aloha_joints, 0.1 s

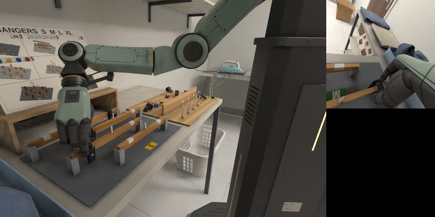R joints -98 37 56 37 -97 -94, -120 561 67, 0 0 -100, -96 -27 0, 16, tips 19 31 149, 21 81 150, 8 52 89, -13 49 79. Torso joints 683. Base. Camera -544 335 346, 93 3 -36, 3 -100 2
[-1.711, 0.648, 0.974, 0.647, -1.688, -1.645, 0.14, 0.019, 0.031, 0.149, 0.021, 0.081, 0.150, 0.008, 0.052, 0.089, -0.013, 0.049, 0.079, 0.683, 0.000, 0.000, 0.000]

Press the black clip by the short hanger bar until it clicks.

[-1.719, 0.664, 0.945, 0.646, -1.673, -1.645, 0.13, 0.019, 0.032, 0.149, 0.020, 0.081, 0.150, 0.008, 0.052, 0.090, -0.013, 0.049, 0.079, 0.683, 0.000, 0.000, 0.000]
